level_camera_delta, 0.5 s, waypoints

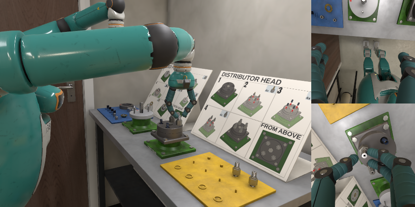R 90 221 782, 0 100 2, -99 0 -15, 16, tips 0 -17 146, 12 16 147, -12 16 146. L -155 80 942, 0 100 0, 49 0 -87, 126, tips 0 75 145, 12 -74 147, -12 -74 147. Base. Camera 355, 1 23 97, 100 -2 0

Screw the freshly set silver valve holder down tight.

R495502498500397499490t500506500i500495500m500495500 L500501500500500500500
